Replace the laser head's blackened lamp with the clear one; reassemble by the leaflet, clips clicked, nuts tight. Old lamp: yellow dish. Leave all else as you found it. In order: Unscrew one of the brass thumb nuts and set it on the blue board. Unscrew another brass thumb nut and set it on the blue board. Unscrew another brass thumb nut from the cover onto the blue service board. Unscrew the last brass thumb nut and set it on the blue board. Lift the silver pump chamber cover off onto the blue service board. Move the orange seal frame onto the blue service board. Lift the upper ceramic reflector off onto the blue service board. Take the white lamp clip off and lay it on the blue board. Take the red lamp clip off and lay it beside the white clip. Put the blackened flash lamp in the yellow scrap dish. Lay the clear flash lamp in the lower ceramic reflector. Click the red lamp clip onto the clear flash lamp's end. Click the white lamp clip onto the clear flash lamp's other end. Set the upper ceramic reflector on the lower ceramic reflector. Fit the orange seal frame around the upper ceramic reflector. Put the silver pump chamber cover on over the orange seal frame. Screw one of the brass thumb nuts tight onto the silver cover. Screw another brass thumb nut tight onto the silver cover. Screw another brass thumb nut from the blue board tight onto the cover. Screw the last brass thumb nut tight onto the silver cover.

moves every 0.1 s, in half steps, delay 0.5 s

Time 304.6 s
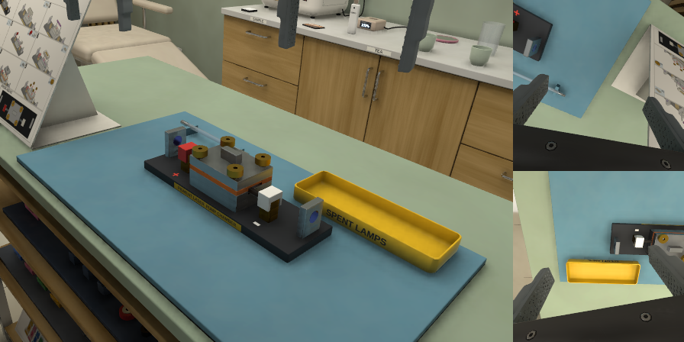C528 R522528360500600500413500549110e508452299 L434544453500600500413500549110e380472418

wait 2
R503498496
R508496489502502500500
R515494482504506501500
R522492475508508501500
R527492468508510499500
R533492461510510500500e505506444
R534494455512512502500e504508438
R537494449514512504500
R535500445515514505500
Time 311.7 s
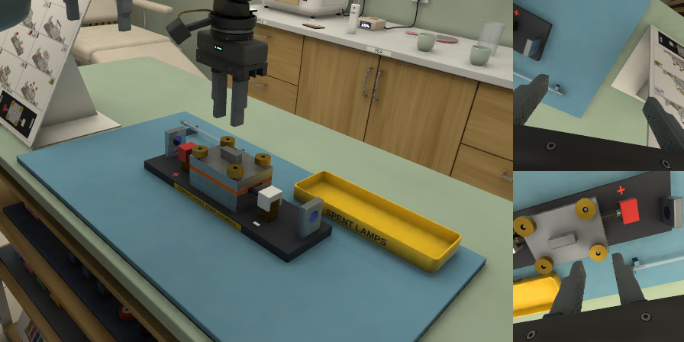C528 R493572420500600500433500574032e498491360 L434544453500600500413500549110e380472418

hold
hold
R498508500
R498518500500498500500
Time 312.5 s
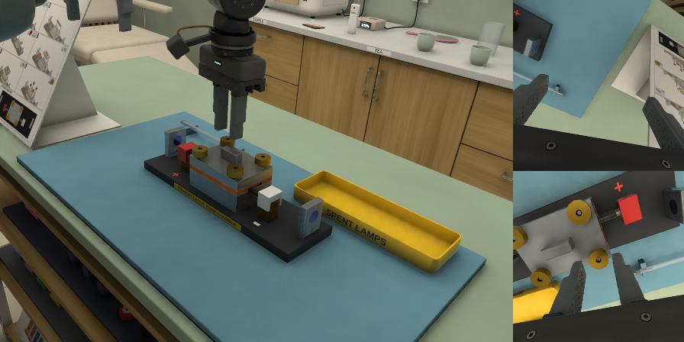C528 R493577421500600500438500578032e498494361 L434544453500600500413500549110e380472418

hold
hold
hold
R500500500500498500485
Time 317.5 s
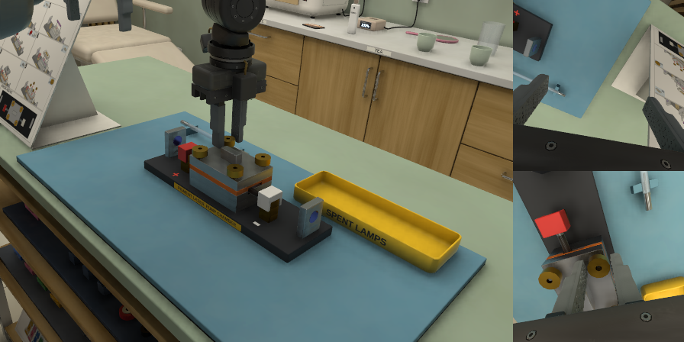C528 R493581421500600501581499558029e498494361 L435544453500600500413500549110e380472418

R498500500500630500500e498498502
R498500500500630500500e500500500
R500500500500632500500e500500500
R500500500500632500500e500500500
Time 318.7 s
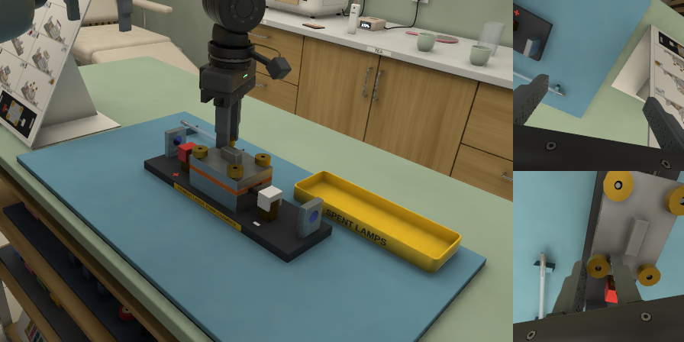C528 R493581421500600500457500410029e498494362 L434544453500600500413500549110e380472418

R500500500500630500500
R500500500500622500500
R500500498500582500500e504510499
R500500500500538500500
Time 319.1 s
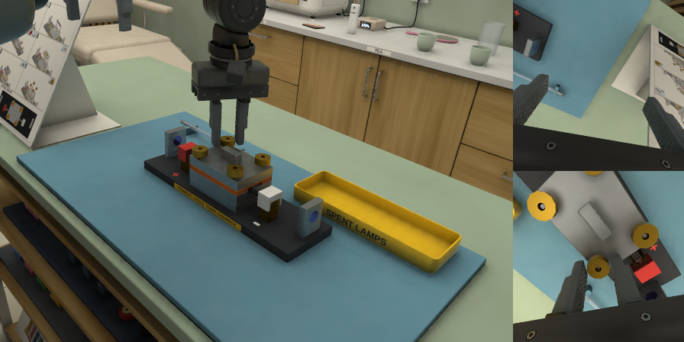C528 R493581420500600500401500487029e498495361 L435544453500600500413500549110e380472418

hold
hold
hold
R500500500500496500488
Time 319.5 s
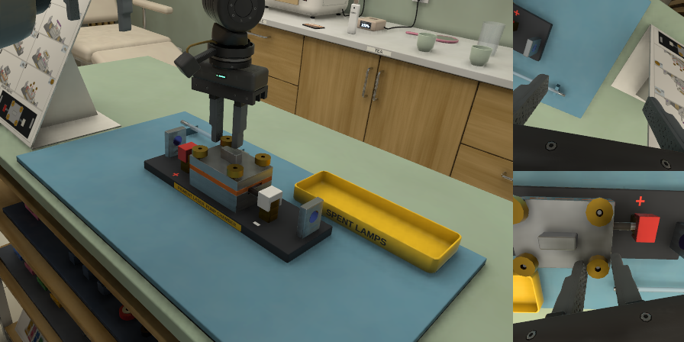C528 R493581421500600500418500558029e499497362 L434544453500600500413500549110e380472418

R500500500500488500500
R500500500500450500500
R500498500500408500500
R498498500500378502500
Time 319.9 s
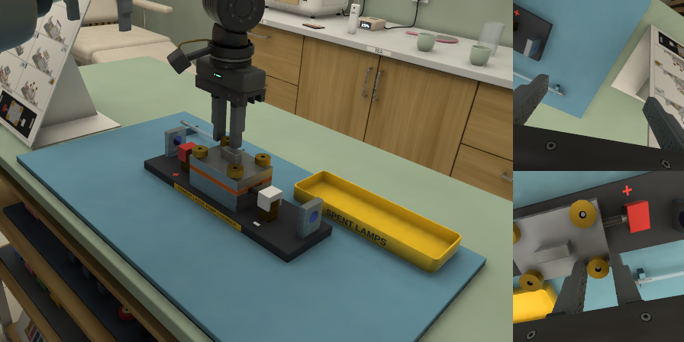C528 R493581421500600500429500571029e498497362 L434544453500600500413500549110e380472418

R498498500500370502500e490472498
R498498500500368500500
R498498500500368500490
R498498500500368500500e494486501
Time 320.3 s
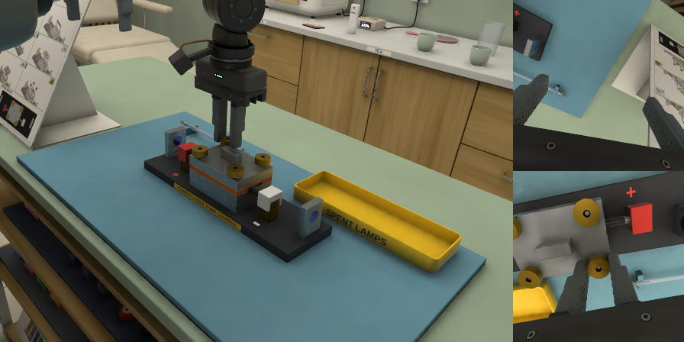C528 R493581420500600500416500555024e498495362 L435544453500600500413500549110e380472418

R498498500500368500500e498494500
R498498500500368500500e502504500
R498498500500368500500
R498498500500370500500e498498502
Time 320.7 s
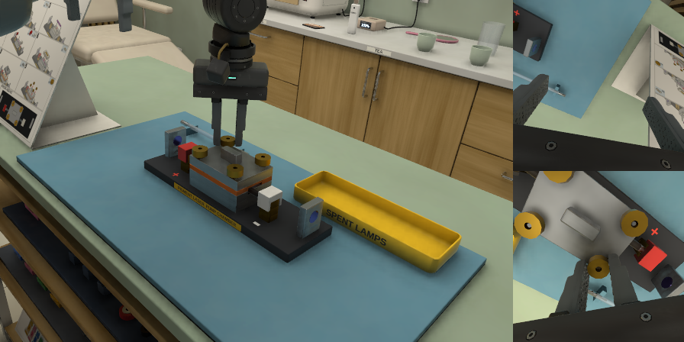C528 R493581420500600500404500472024e496491362 L435544453500600500413500549110e380473418

R498498500500370500500e500500500
R498498500500368500500e504506499
R498498500500368500500
R498498498500368500500e500498500
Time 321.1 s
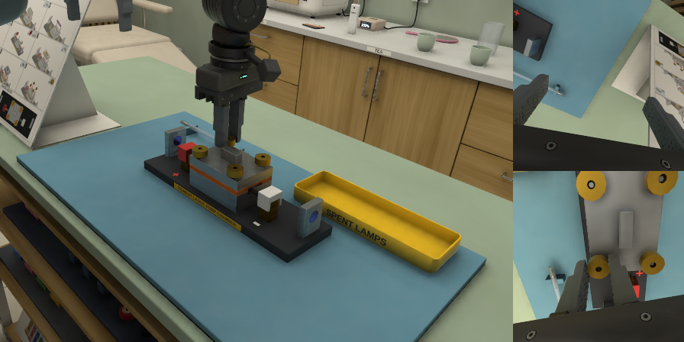C528 R493581420500600500451500413024e496490362 L435544453500600500413500549110e380472418

R498498498500370500500e502502500
R498498498500368500500e502504502
R498498498500368500500e500500502
R498498498500368500500e500498500
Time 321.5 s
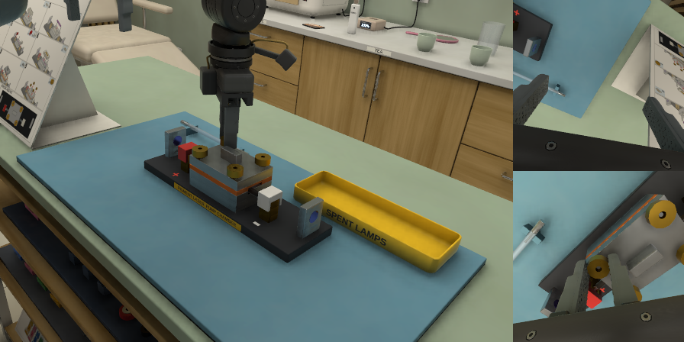C528 R493581421501600500536500407024e496490362 L435544453500600500413500549110e380472418

R498498498500368500500e502502500
R498498498500368500500e500498500
R498498498500370500500e500500500
R498498498500368500500e500502502
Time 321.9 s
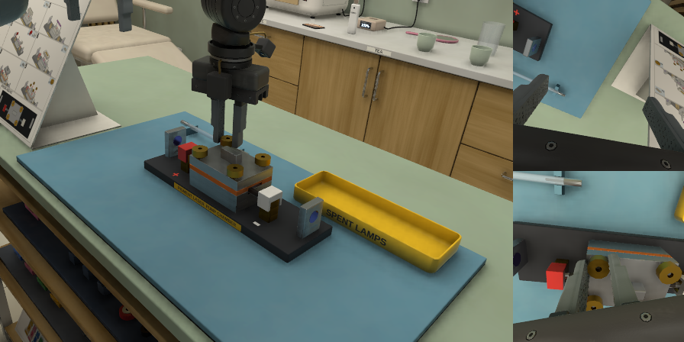C528 R493581421500600500598500479024e496490362 L435544453500600500413500549110e380472418

R500498498500370500500
R500498498500370500500
R500498500500376500500
R500498500500416498500
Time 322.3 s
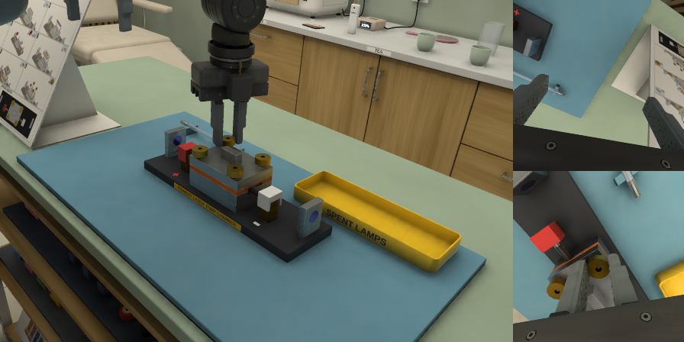C528 R493581421500600501578500562024e496489361 L435544453500600500413500549110e380472418

R500498500500464498500
hold
R500500500500500500500
hold
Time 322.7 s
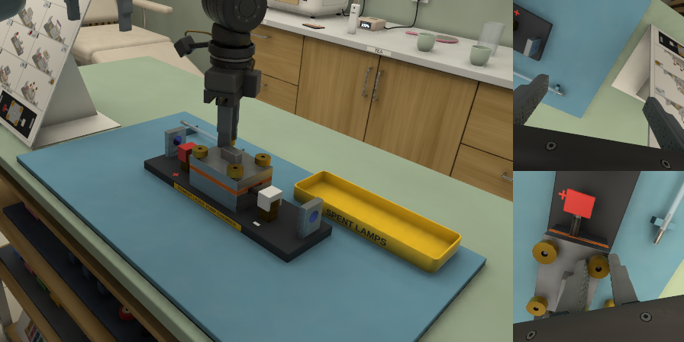C528 R493581421500600500514500599024e495488361 L435544453500600500413500549110e380472418

R500500500500502500510
R500500500500504500505
R500500500500528500500
R500498498500572500500
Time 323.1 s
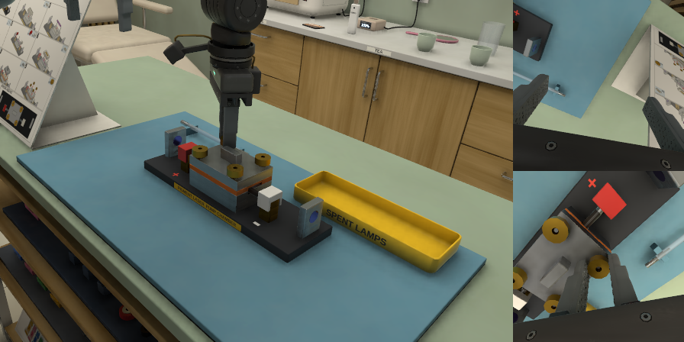C528 R493581421500600500477500597024e494486362 L435544453500600500413500549110e380472418

R500500498500610500500
R500500500500626500500
R500500500500630500500
R500500500500630500500
R500500500500632500500
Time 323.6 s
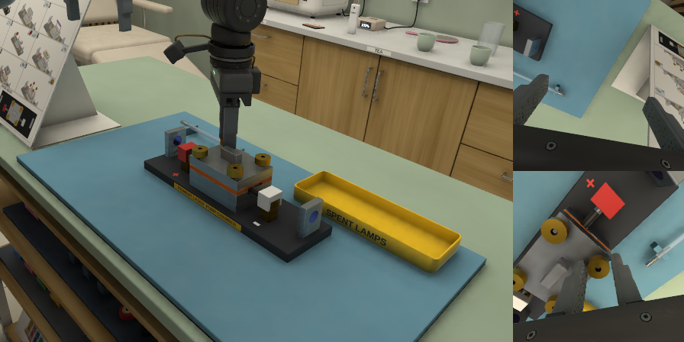C528 R493581421500600500482500598029e494486362 L434544453500600500413500549110e380472418

R498500500500630500500e504516503
R498500500500630500500e497502504
R498498500500630500500e498498502
R500498500500630500500e498498502
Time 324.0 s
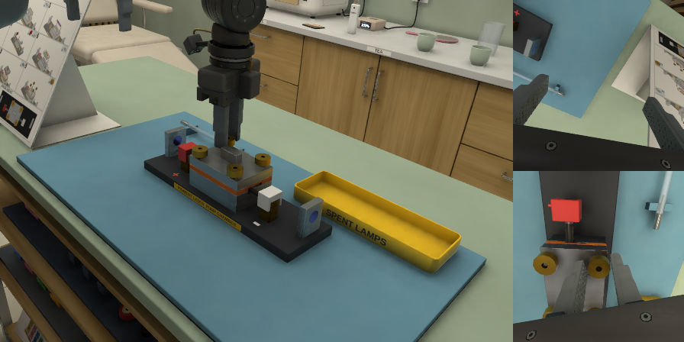C528 R493581421500600500557500582029e497491361 L435544453500600500413500549110e380472418

R500500498500630500500e498496502
R500500500500630500500
R498500500500632500500e500502502
R500500500500632500500e498498502
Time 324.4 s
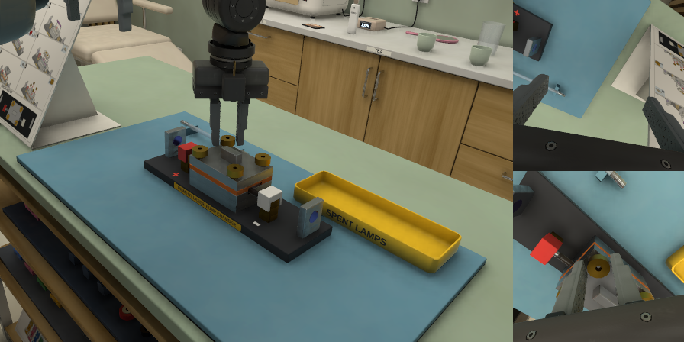C528 R493581420500600500600500508029e498494361 L435544453500600500413500549110e380472418

R500498500500632500500e495494503
R500498500500632500500e500500500
R500500498500632500500e500502502
R500502498500632500500e502502498
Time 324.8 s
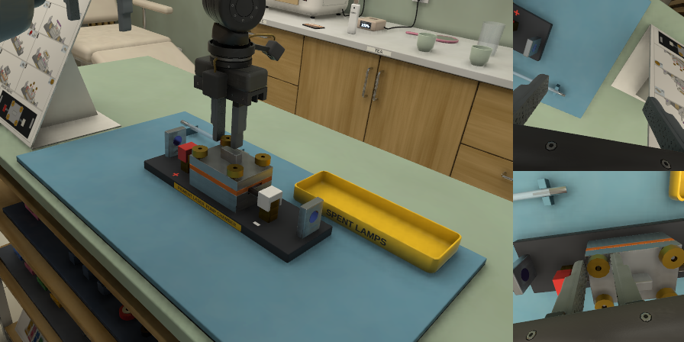C528 R493581420500600500571500429029e498494362 L434544453500600500413500549110e380472418

R498500500500632500500e500502500
R498498500500630500500e500498500
R500500500500630500500e500500500
R500500500500630500500e500500500
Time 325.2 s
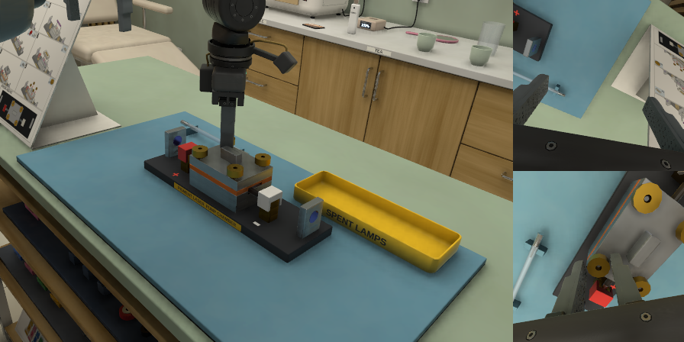C528 R493581421500600500479500402029e498494362 L434544453500600500413500549110e380472418

R500500500500632500500e500500498
R500498500500632500500e502504498
R500498500500632500500
R500500500500604500500
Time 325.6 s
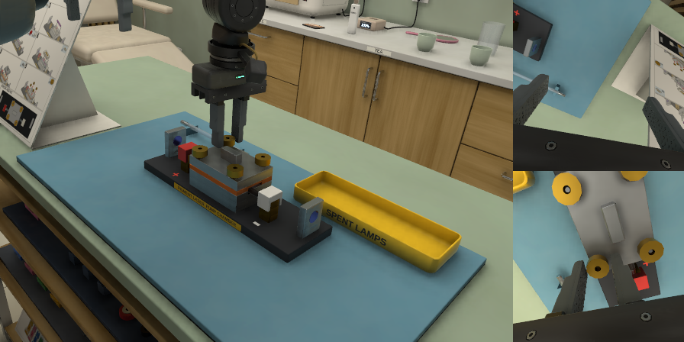C528 R493581420500600500411500454029e498494362 L435544453500600500413500549110e380472418

R500502500500558500500
hold
hold
hold
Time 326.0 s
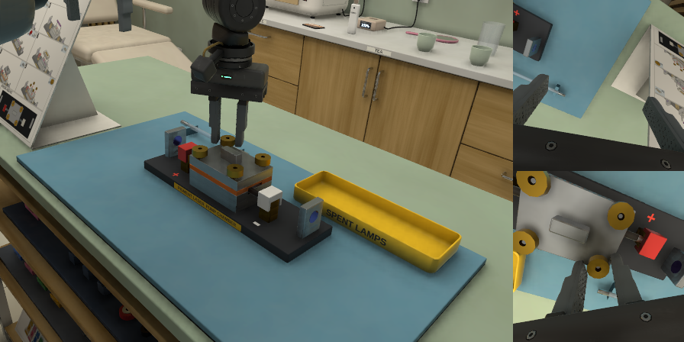C528 R493581420500600500404500529029e498495361 L434544453500600500413500549110e380473418

R498498498500496500488
R500498498500488500500
R500498500500450500500e496482497
R500500500500408502500
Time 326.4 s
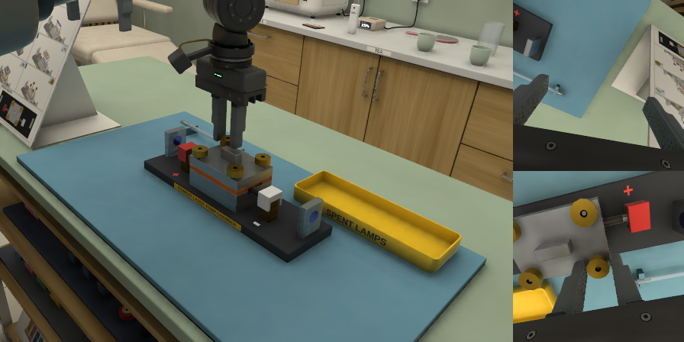C528 R493581421500600500428500570029e499498362 L435544453500600500413500549110e380473418

R500500500500378502500
R500500502500370500500
R500500502502370500490e488470500
R498500502500370500500
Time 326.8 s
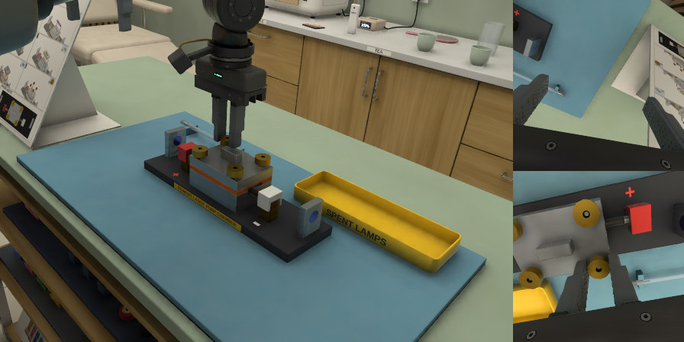C528 R493581420500600500421500561024e499496361 L434544453500600500413500549110e380473418

R498500502500368500500e492484501
R498500500500368500500e500498500
R498500500500368500500e502502498
R498500500500368500500e502504500
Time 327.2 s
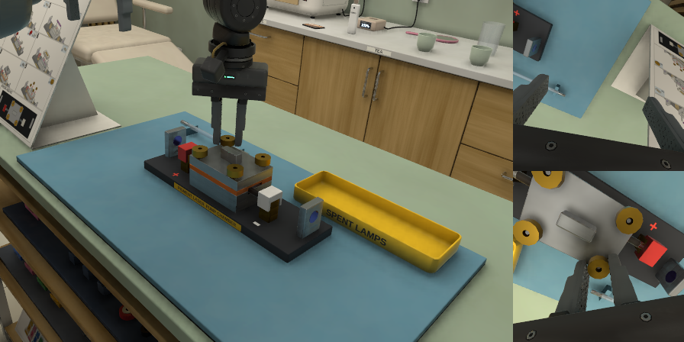C528 R493581420500600500402500482024e497492362 L435544453500600500413500549110e380473418

R496500499500370500500e500502500
R496500499500370500500e500502502
R496500499500368500500e502502498
R496500499500368500500
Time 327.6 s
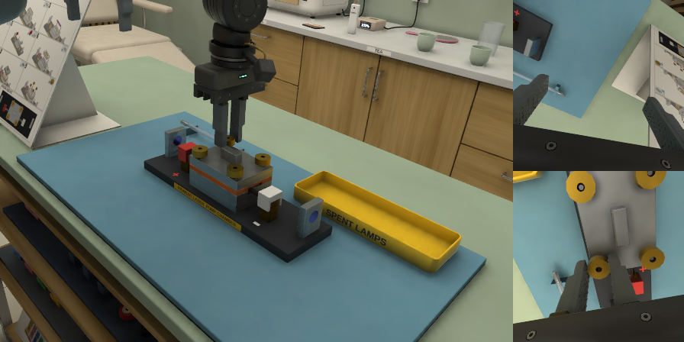C528 R493581420500600500442500419024e495489362 L435544453500600500413500549110e380472418

R496500497500370500500e500498500
R496500497500368500500e502500498
R496500497500368502500e504506499
R498500498498370502500e500502500
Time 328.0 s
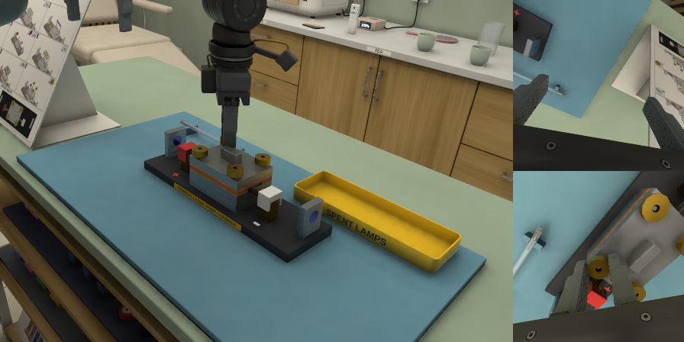C528 R493581421501600500525500403024e495490362 L435544453500600500413500549110e380473418

R498500498498370500500e500502500
R498500498500368500500e502502500
R498500498500368500500e502500498
R498500498500368500500e502500498
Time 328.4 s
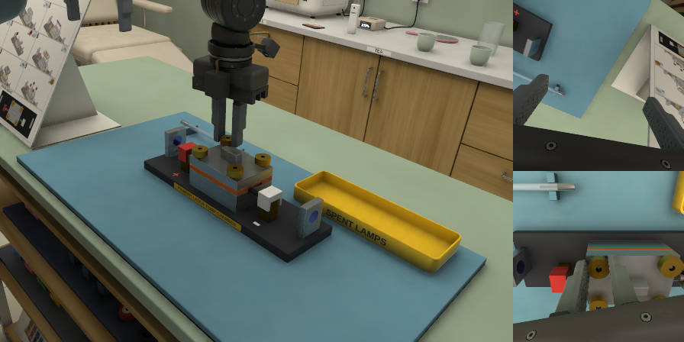C528 R493581421501600500591499458024e495489362 L435544453500600500413500549110e380472418

R500500498500370500500e502502500
R500500498500370500500
R500500498500370500500
R500500498500376500500
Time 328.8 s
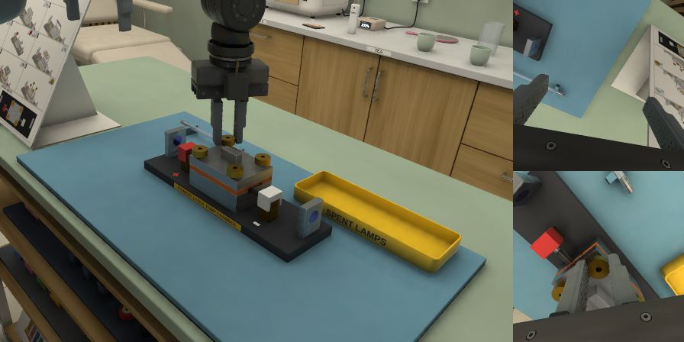C528 R493581421500600501590499543024e496489362 L434544453500600500413500549110e380472418

R500500498500418500500
R500500500500464500500
hold
hold
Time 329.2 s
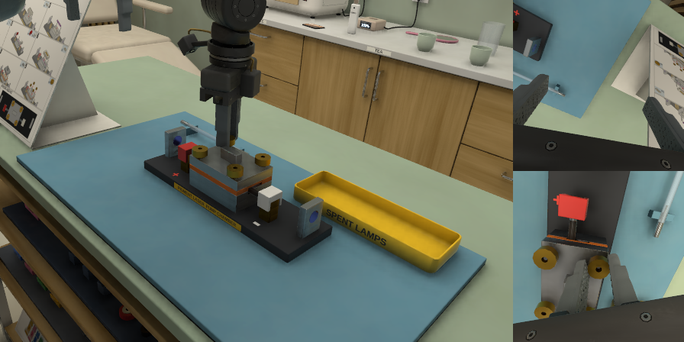C528 R493581421500600501525499597024e496489361 L434544453500600500413500549110e380472418

R500500500500502500510
R500500500500512500505
R500500500500550500500
R502500500500592500500
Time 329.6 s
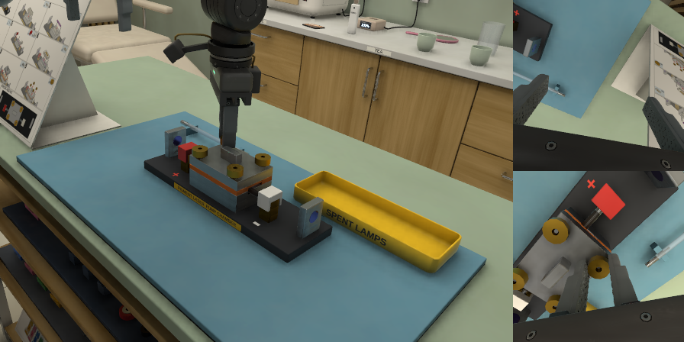C528 R493581420500600500478499598024e494485362 L434544453500600500413500549110e380472418

R500500498500620500500
R500500500500628500500
R500500500500630500500
R500498500500632500500
R498500500498630500500e504520503
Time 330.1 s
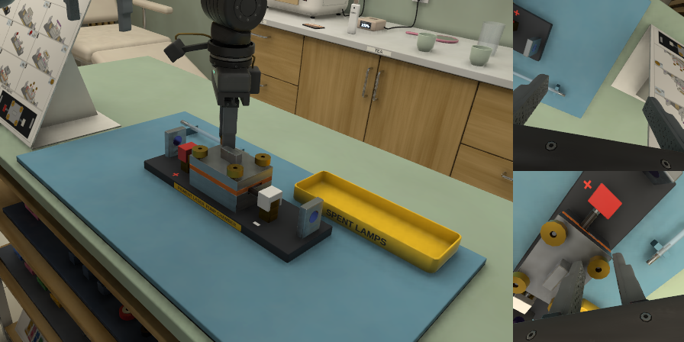C528 R493581421500600500498500600029e495487361 L434544453500600500413500549110e380472418

R500500500498632500500e500510502
R500500500498630500500e498502502
R500498500500630500500e498494500
R498500500500630500500
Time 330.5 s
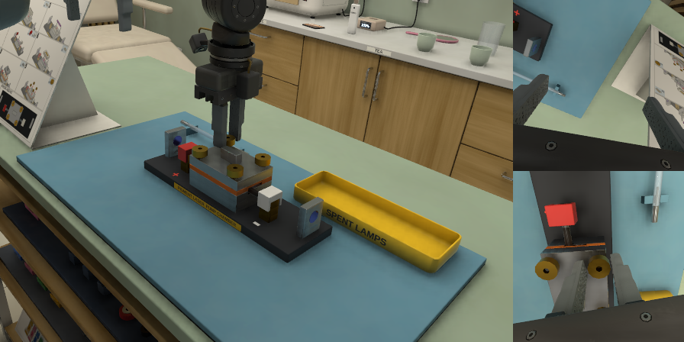C528 R493581421500600501567499574029e497492361 L435544453500600500413500549110e380472418

R498500498500630498500e500502500
R500500498500632500500e500498500
R502498500500632500500e498496502
R500500500500632500500e500500500
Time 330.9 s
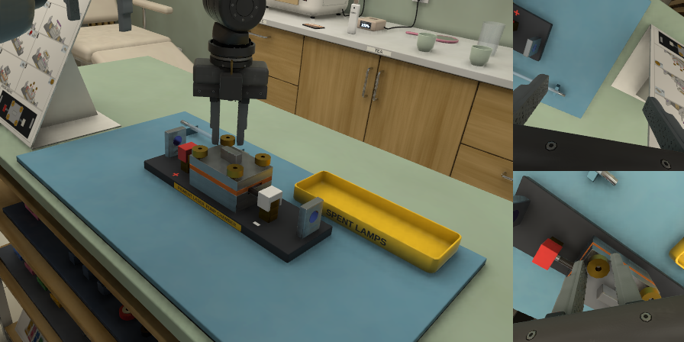C528 R493581420500600500600500496029e498494362 L434544453500600500413500549110e380472418

R498500500500632500500e500502502
R498500500500630500500e500502502
R500500500500630500500e500500500
R500500500500632500500e498498502
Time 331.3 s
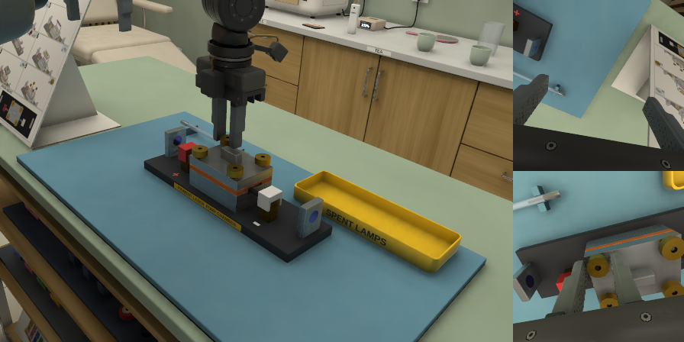C528 R493581420500600500561500421029e498494362 L435544453500600500413500549110e380473418

R500498500500630500500
R498498500500632500500e500500500
R500500500500632500500e500500500
R500500500500630500500e498496502
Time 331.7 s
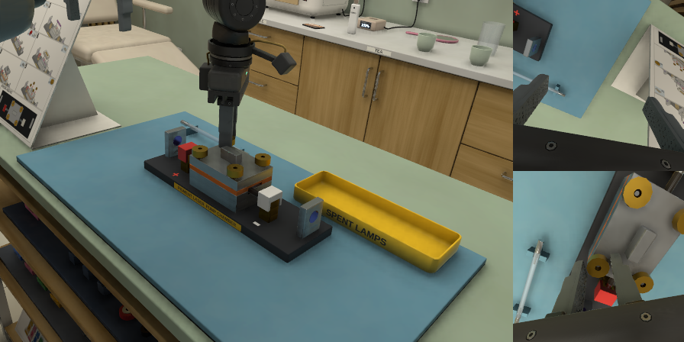C528 R493581420500600500479500402029e498494362 L434544453500600500413500549110e380472418

R498500500500632500500e500500500
R500500500500632500500
R500498500500622500500e507514497
R500500498500582500500
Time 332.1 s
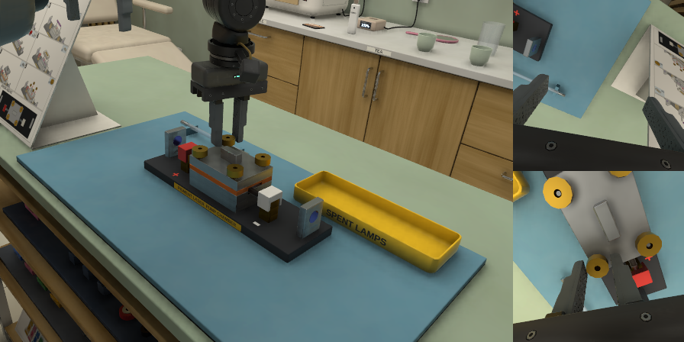C528 R493581420500600500411500454029e498495361 L434544453500600500413500549110e380472418

R500500498500538500500
hold
hold
hold
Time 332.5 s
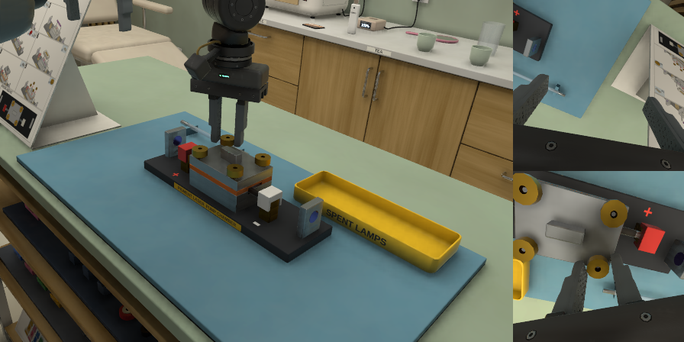C528 R493581421500600500408500539029e498495362 L434544453500600500413500549110e380472418

R500500500500496500488
R500500500500488500500
R500500500500450500500
R500500500500408500500
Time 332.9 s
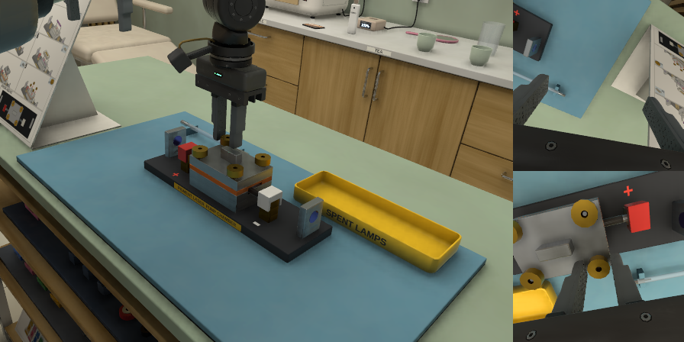C528 R493581420500600500428500570029e499497361 L434544453500600500413500549110e380473418

R500500500500378500500e490472500
R500500500500370500500
R498500500500368500490
R498500500500370500500
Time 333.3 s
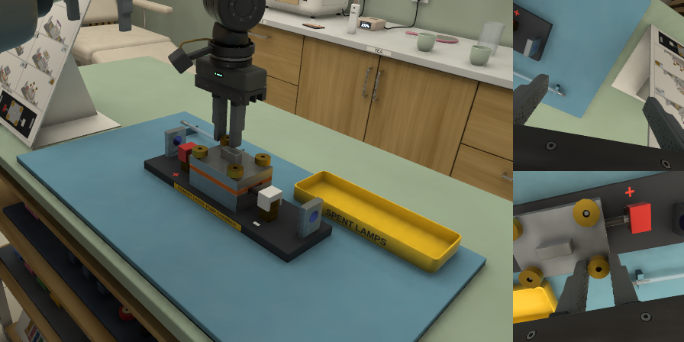C528 R493581420500600500425500566024e499496361 L435544453500600500413500549110e380473418

R498500500500368500500e494490501
R498500500500370500500
R498500500500370500500e500502502
R498500500500368500500e499504504
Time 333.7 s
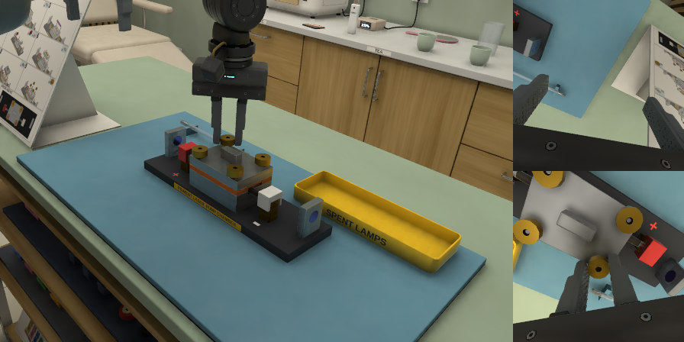C528 R493581420500600500402500482024e497491361 L434544453500600500413500549110e380472418

R498500500500368500500e500502502
R498500500500368500500e500500500
R498500500500368500500e500500500
R498500500500370500500e500500500
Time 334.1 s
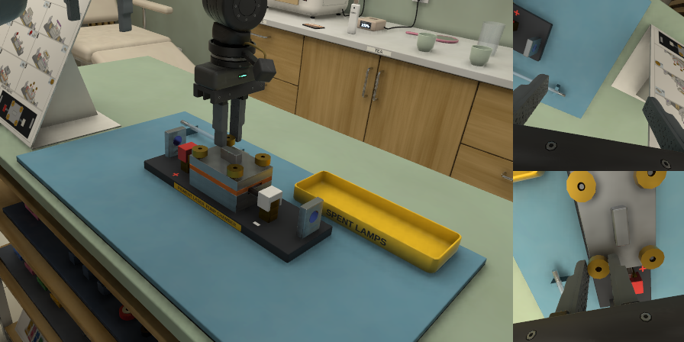C528 R493581420500600500451500413024e495489362 L435544453500600500413500549110e380473418

R498500498500370500500e500500500
R498500498500368500500e502502500
R498500498500368500500e502502500
R498500498500370500500e500498500
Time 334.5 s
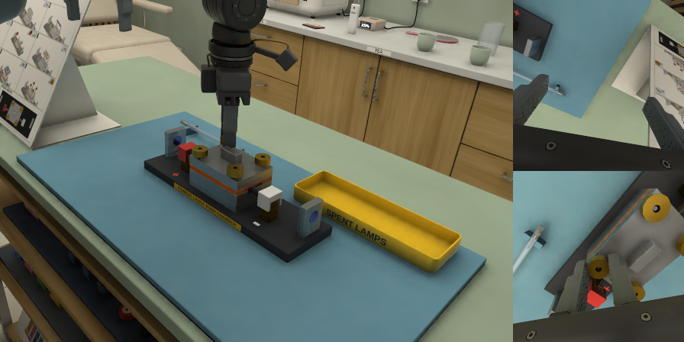C528 R493581421500600500526500403024e495489362 L435544453500600500413500549110e380472418

R498500498500370500500e500500500
R498500498500368500500e502502498
R498500498500368500500e504506499
R498500498500368500500e502502500
